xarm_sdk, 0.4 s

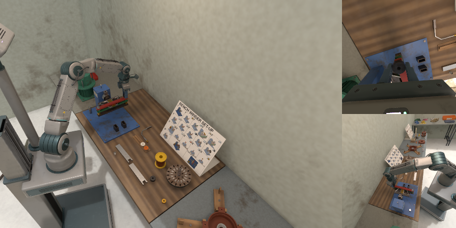R 492 408 1025, -1 0 -100, 11 -99 0, 34. Base. Camera 311 -853 2033, 30 67 -68, 94 -33 9
arm.set_servo_cartesian([492.2, 408.1, 1024.8, -180.0, 0.4, 6.5])
arm.set_gripper_position(263)
base.move(0.0, 0.0, 0.0)

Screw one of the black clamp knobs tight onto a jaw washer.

arm.set_servo_cartesian([493.4, 408.0, 1024.7, -180.3, -0.1, -42.7])
arm.set_gripper_position(225)
